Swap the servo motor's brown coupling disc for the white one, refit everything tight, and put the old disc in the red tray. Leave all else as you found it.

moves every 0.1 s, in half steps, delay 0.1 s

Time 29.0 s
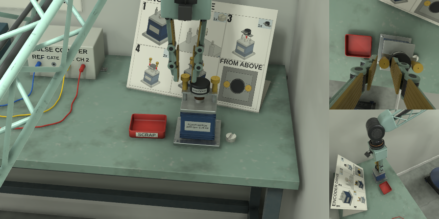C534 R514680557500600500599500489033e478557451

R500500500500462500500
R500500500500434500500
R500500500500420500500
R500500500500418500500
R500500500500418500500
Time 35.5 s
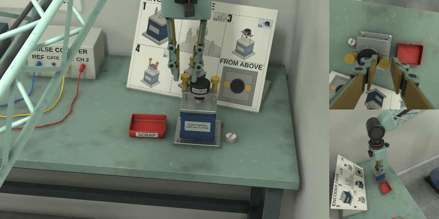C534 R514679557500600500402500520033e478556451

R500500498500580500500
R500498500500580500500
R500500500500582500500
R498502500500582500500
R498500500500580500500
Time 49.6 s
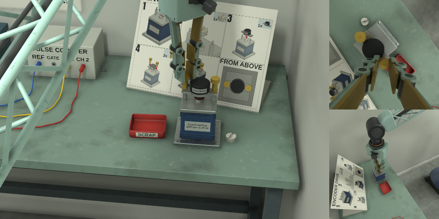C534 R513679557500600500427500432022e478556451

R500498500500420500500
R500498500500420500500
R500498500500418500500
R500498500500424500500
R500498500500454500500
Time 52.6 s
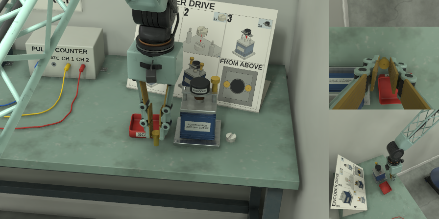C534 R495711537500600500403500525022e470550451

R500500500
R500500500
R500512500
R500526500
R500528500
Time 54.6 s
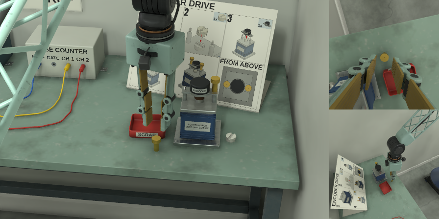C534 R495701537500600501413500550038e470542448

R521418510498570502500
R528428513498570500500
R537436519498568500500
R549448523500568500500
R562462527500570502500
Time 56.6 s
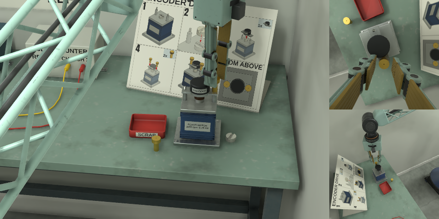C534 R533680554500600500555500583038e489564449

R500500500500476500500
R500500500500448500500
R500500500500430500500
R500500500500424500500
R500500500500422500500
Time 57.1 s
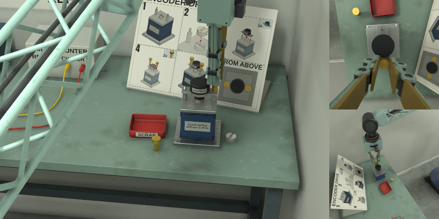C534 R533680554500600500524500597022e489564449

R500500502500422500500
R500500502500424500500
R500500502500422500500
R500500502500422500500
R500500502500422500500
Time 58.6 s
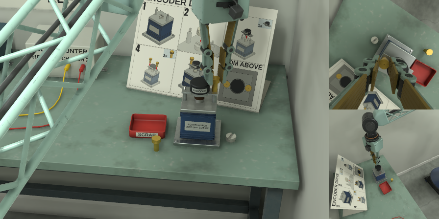C534 R533680554500600500410500457022e489564449

R500500502500424500500
R498500502500424500500
R498500502500422500500
R498500502500422500500
R500500502500424500500
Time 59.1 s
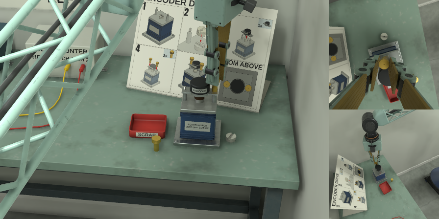C534 R533680554500600500454500411022e489564449

R500500502500424500500
R498500502500422500500
R498500502500422500500
R498500502500424500500
R498500502500424500500
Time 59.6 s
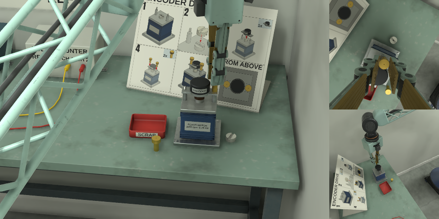C534 R533680554500600500525500403022e489564449

R498500500500422500500
R498500500500422500500
R498500500500440500500
R498500500500472500500
hold
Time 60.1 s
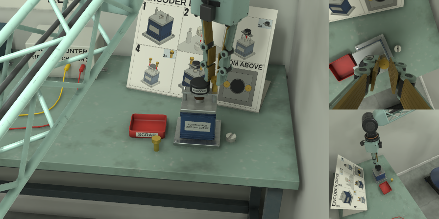C534 R533680554500600500580500440022e489564449

R498500500500500500500
hold
hold
R498500500500504500510
R498500500500512500500
R498500500500540500500
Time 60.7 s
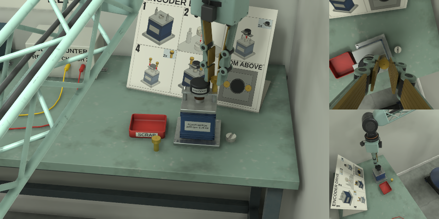C534 R533680554500600500581500442026e489564449

R500500500500568500500
R502500500500580500500
R502500500500582500500
R500500500500582500500
R500500500500582500500
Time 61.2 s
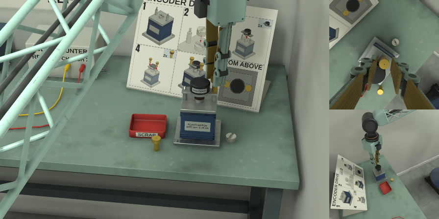C534 R533680554500600500530500404032e489564449

R500500500500582500500
R500500500500582500500
R500500500500582500500
R500500500500582500500
R500500500500582500500
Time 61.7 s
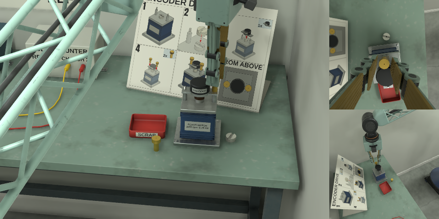C534 R533680554500600500454500411032e489564449

R500500500500580500500
R500500500500580500500
R500500500500582500500
R500500500500582500500
R500500500500582500500
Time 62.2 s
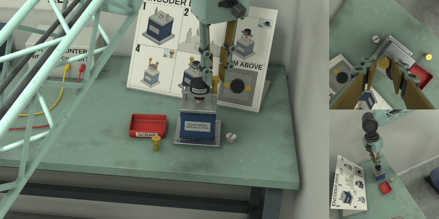C534 R533680554500600500405500468032e489564449

R500500500500580500500
R500500500500580500500
R500500500500582500500
R500500500500582500500
R500500500500582500500
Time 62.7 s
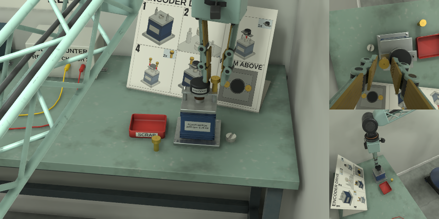C534 R533680554500600500410500543032e489564449

R500500500500582500500
R500500500500582500500
R500500500500580500500
R500500500500580500500
R500500500500582500500
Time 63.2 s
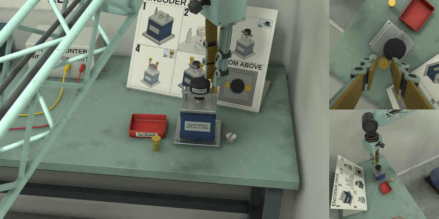C534 R533680554500600500472500596032e489564449

R500500500500582500500
R500500500500582500500
R500500500502580500500
R500500500500580500500
R500498500500582500500
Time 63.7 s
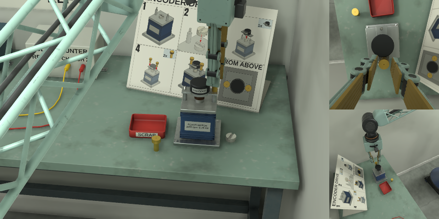C534 R533680554500600500540500592032e489564449

R500502502500582500500
R500500500500582500500
R500500500500580500500
R500500500500580500500
R500500500500576500500
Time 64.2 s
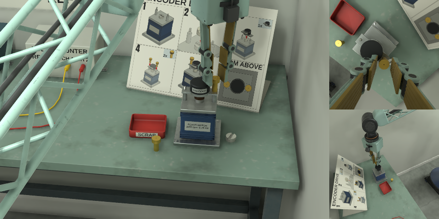C534 R533680554500600500592500538032e489564449

R500498500500548500500
hold
R500500500500502500500
hold
hold
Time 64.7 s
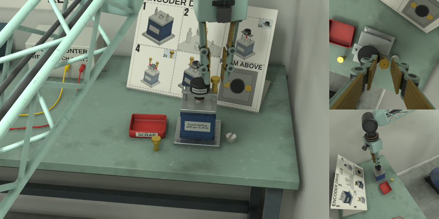C534 R533680554500600500600500510032e489565449

R500500500500496500468
R500498500500488500500
R500500500500460500500
R500500500500432500500
R500500500500420500500
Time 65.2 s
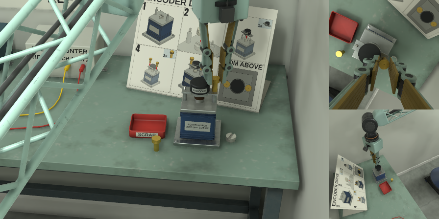C534 R533680555500600500595500530023e489565449

R500500500500418500500
R500500500500418500500
R500500500500418500500
R500500500500418500500
R500500500500420500500
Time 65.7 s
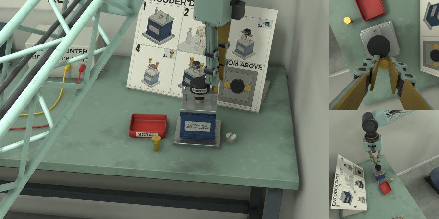C534 R533680554500600500547500588022e489564449

R500500500500418500500
R500500500500418500500
R500500500500418500500
R500500502500420500500
R500500502500420500500
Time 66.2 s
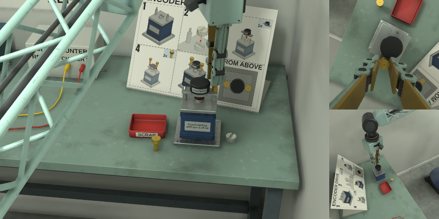C534 R533680554500600500473500596022e489564449

R502500502500418500500
R502500502500418500500
R500500502500418500500
R500500502500418500500
R500500502500418500500
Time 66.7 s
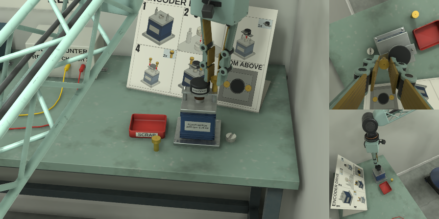C534 R533680554500600500414500550022e489564449

R500500502500418500500
R500500502500418500500
R500500502500420500500
R500500502500418500500
R500500502500418500500
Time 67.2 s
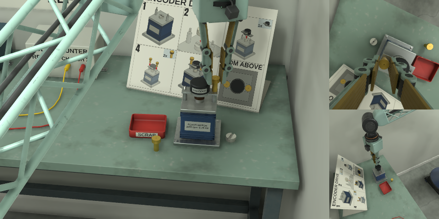C534 R533680554500600500403500476022e489564449

R500500502500418500500
R500500502500420500500
R500500502500418500500
R498500502500418500500
R498500502500418500500
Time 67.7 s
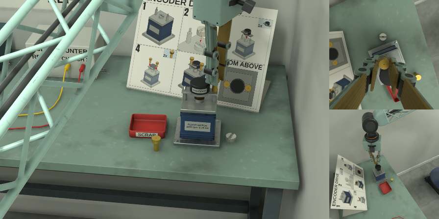C534 R533680554500600500447500415022e489564449

R498500502500418502500
R498500502500418502500
R498500502500418500500
R498500502500420500500
R498500502500420500500
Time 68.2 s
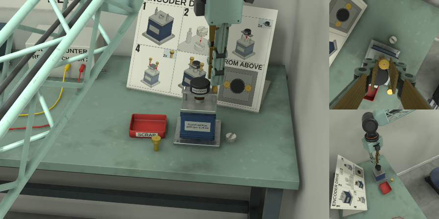C534 R533680554500600500521500402022e489564449

R498500502500418500500
R498500500500418500500
R498500500500424500500
R498500500500452500500
hold
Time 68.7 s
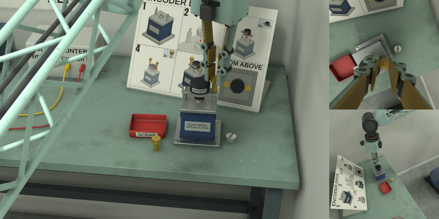C534 R533680554500600500580500440022e489564449

R498500500500498500500
hold
R498500500500502500510
R498500500500504500500
R498500500500512500500
R498500500500540500500
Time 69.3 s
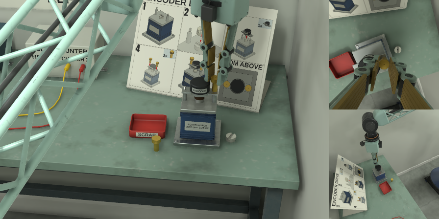C534 R533680554500600500581500441029e489564449

R500500500500568500500
R502500500500580500500
R500500500500582500500
R500500500500582500500
R500500500500582500500
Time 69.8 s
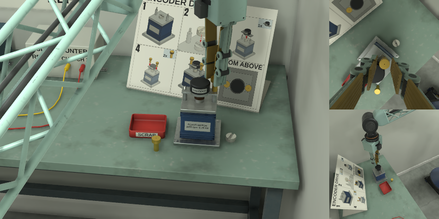C534 R533680555500600500537500407033e489564449

R500500500500582500500
R500500500500582500500
R500500500500582500500
R500500500500580500500
R500500500500580500500
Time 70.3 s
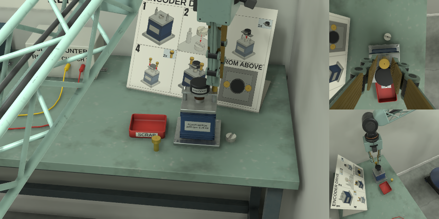C534 R533680554500600500461500408033e489564449

R500500500500582500500
R500500500500582500500
R500500500500582500500
R500500500500582500500
R500500500500580500500
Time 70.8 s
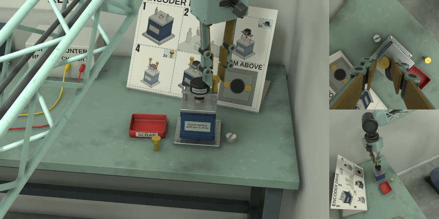C534 R533680554500600500408500461033e489564449

R500500500500582500500
R500498500500582500500
R500500500502582500500
R500502500500580500500
R500500500500580500500
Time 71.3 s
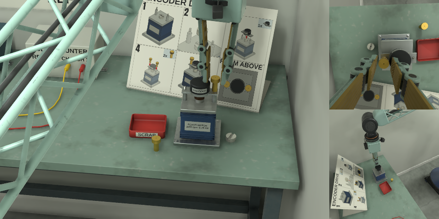C534 R533680555500600500407500536033e489564449

R500502502500582500500
R500498500500582500500
R500498500500582500500
R500500500500582500500
R500500500500582500500
